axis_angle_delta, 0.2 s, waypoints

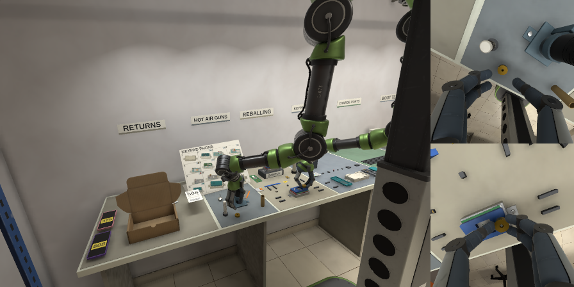R 380 -32 832, -1 -1 -100, -30 -95 1, 16, tips 0 -20 145, 12 13 146, -12 13 146. L 337 419 857, 0 0 -100, 43 -90 0, 34, tips 0 26 146, 12 -25 147, -12 -25 147. Base. Camera -428 755 1411, 91 -30 -28, -33 -94 -7

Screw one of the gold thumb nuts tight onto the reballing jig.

right position: 0.0 0.1 0.2; rotation: 0.02 -0.04 -1.00 13.8; gripper: 0.1; thumb: 0.0 0.1 -0.1; index: 0.0 0.0 0.0; middle: 0.0 0.0 0.0
left position: 0.0 0.0 0.0; gripper: 3.4; thumb: 0.0 0.0 0.0; index: 0.0 0.0 0.0; middle: 0.0 0.0 0.0
base: 0.0 0.0 0.0
